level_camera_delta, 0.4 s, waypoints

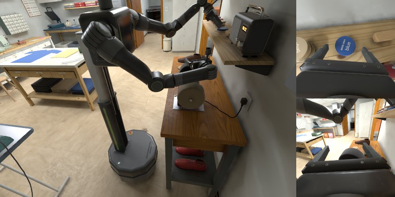R 269 364 892, -14 0 99, 99 0 14, 110. L 506 228 1149, 62 72 -32, -45 0 -89, 110. Camera 1553, -5 59 80, 100 9 0

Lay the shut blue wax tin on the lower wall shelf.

R500500501500500500500 L435481534500500500500
